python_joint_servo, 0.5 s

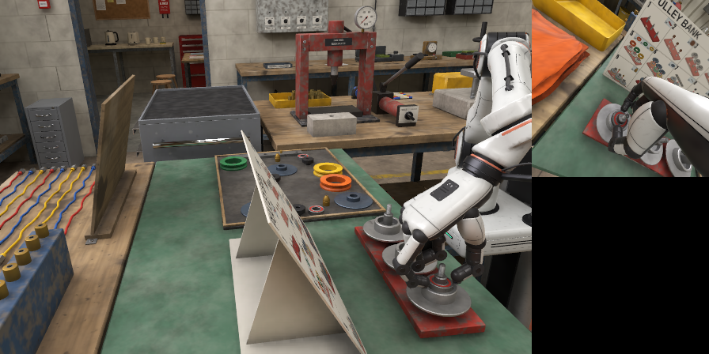R joints -58 27 77 -50 70 54, 488 550 59, -9 6 -99, 100 -3 -9, 22, tips 25 37 155, 24 96 156, 9 64 89, -14 61 79, -31 59 72. Torso joints 347. Base. Camera 854 1090 501, -12 -92 -37, -99 14 -3
arm.servo_j([-1.021, 0.477, 1.342, -0.868, 1.230, 0.938])
arm.gripper.move(0.022)
arm.move_thumb(0.025, 0.037, 0.155)
arm.move_index(0.024, 0.096, 0.156)
arm.move_middle(0.009, 0.064, 0.089)
arm.move_ring(-0.014, 0.061, 0.079)
arm.move_little(-0.031, 0.059, 0.072)
torso.move(0.347)
base.move(0.000, 0.000, 0.000)

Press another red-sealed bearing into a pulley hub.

arm.servo_j([-1.021, 0.477, 1.338, -0.867, 1.235, 0.933])
arm.gripper.move(0.028)
arm.move_thumb(0.023, 0.033, 0.155)
arm.move_index(0.023, 0.102, 0.157)
arm.move_middle(0.009, 0.063, 0.101)
arm.move_ring(-0.014, 0.057, 0.089)
arm.move_little(-0.030, 0.056, 0.081)
